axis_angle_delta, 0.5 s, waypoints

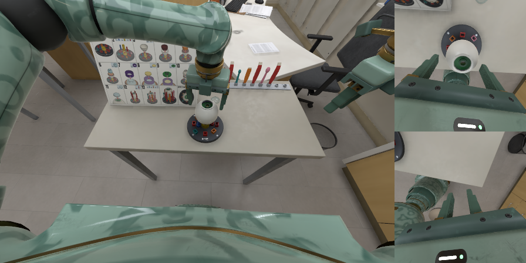R 402 -344 227, 1 -1 -100, 42 -91 1, 30. L 471 -15 147, 1 0 -100, -17 -99 0, 96. Base. Camera 158 2 478, 52 2 -85, 4 -100 0

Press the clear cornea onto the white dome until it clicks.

right position: 9.2 11.1 -6.1; rotation: 0.22 0.05 -0.97 1.7
left position: -3.3 14.0 4.6; rotation: -0.01 0.16 -0.99 5.8
base: 0.0 0.0 0.0
